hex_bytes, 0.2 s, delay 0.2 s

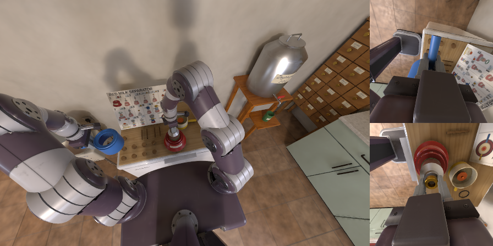R -74 667 385, 1 100 0, -33 1 95, 33. L -467 597 246, 0 100 0, -22 0 98, 18. Base. Camera 885, 0 84 54, 100 0 0

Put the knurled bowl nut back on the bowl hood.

7F580F802809807D30C11800800800800800800FFF800800800
